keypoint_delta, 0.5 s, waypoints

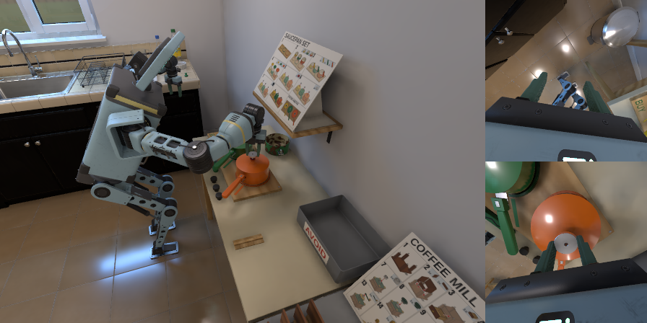R 42 687 944, 0 100 -1, 98 0 -21, 40. L -460 667 1608, -1 100 0, 86 1 -50, 70. Base. Camera 1602, -1 62 79, 100 1 0

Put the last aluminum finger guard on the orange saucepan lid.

R499511499539500493462500509 L500500500 B500500500
